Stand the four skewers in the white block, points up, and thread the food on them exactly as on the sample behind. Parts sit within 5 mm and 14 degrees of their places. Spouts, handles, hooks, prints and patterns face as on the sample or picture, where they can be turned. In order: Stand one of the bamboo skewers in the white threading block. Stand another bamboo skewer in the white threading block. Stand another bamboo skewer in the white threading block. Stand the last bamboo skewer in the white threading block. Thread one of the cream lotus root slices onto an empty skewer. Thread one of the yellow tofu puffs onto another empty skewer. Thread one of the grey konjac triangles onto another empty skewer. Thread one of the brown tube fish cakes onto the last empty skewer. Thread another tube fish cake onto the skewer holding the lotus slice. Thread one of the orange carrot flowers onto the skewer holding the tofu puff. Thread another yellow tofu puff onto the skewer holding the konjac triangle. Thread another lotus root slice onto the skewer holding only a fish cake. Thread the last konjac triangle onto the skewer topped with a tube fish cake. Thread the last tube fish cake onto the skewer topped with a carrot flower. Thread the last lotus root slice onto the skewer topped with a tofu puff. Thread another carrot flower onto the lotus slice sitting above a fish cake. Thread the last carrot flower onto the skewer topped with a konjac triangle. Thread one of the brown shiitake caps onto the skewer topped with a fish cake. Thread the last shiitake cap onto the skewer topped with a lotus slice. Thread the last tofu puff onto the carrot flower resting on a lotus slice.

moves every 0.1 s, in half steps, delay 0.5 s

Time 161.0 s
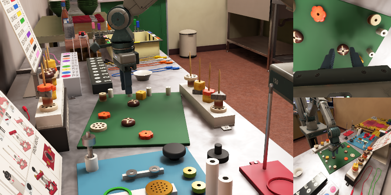C520 R475587512501600500472500596037e552487503

R480500512
hold
hold
hold
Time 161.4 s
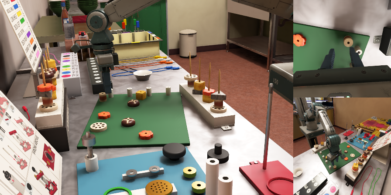C520 R459590523501600500479500598037e543507510

hold
R499514502500500500494
R499528502
R500534500
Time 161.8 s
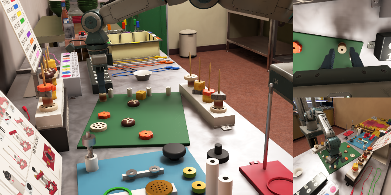C520 R457590524500600500480500598037e542510512

R502528501
R500516500
R500506500
hold
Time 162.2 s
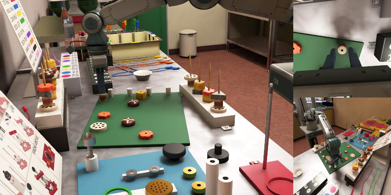C520 R457593524500600500480500598031e541512512

R500500500500500500492
R500500500
hold
hold
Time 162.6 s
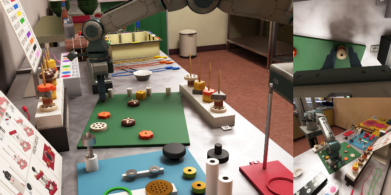C520 R457597524500600500480500598031e541514512

hold
hold
R500482500
R503462500
R507456498
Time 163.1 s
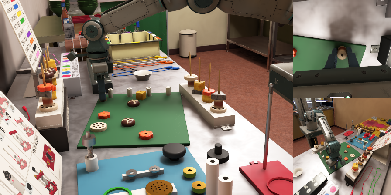C520 R457597524500600500480500598024e541514512

R507476498
hold
hold
hold
R510478498
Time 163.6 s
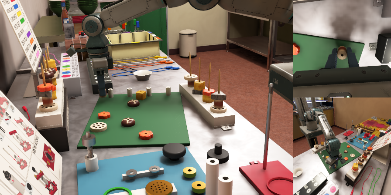C520 R458591524500600500480500598024e542510511

R522456492
R552444481
R579450470
R595454464
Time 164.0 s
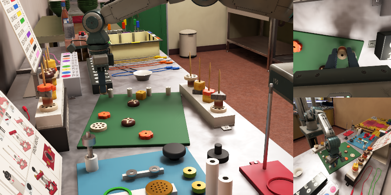C520 R458590524500600500480500598024e542509511

R599460465
R599462465
R600462463
R600462463
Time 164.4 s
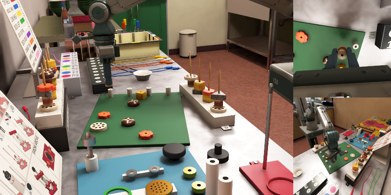C520 R468580520500600500480500598024e550490507

R599462465
R599462465
R599462465
R597462464501498498500
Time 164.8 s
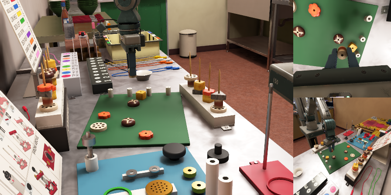C520 R490571512499600500480500598024e566469502

R597462464
R595464464
R589470467
R569482476
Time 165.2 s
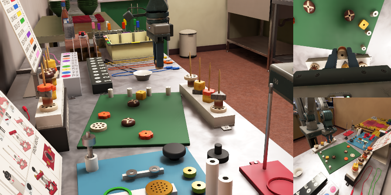C520 R511563504499600500480500598024e584455500

R545492483
R522498492
R507498498
hold
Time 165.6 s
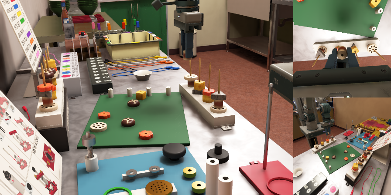C520 R532556496499600500479500598024e604446500

hold
R513506500
R526512500
R527516502
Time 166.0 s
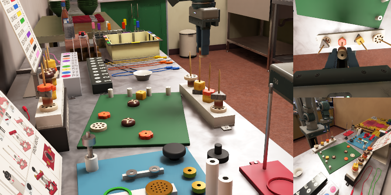C520 R538555494500600500479500598024e609445501

R517520501
R507522501
R502520501
R500518500
R500516500500500500508
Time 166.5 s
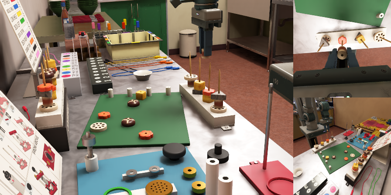C520 R541556494500600500479500598024e611444502

R500510500
hold
hold
R500498500
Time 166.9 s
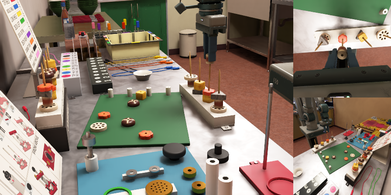C520 R543561494500600500479500598024e609445501

R500484500
R502470501
R502462501
R500464500
R500478500
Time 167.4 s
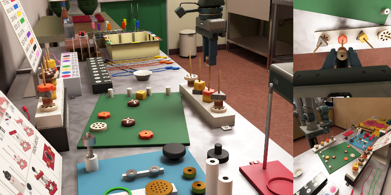C520 R543562494500600500479500598032e608445501

hold
hold
hold
R500500500500500500481
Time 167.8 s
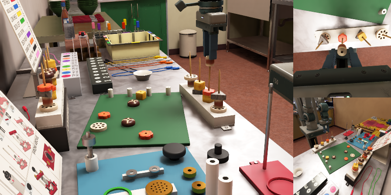C520 R543555494500600500479500598032e613444502

hold
hold
hold
R500504500
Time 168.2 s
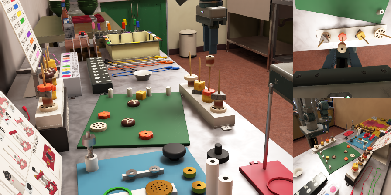C520 R543554494500600500479500598026e614443503

R499512502
R499518502
R500520500
R500522500
R499526502
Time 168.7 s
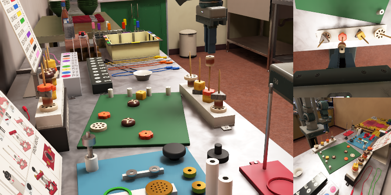C520 R543555494500600500479500598013e614444503

R499530502
R499530502
R499530502
R499530502
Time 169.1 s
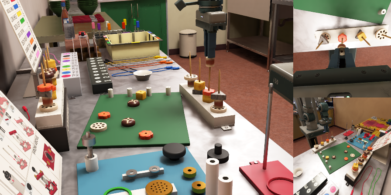C520 R543559495500600500479500598013e611444502

R500530500
R500532500
R497532500
R499530502
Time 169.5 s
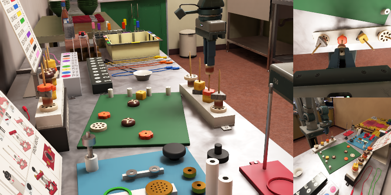C520 R543565495500600500479500598013e606446500

R500526500
R500520500
R500514500
R500510500
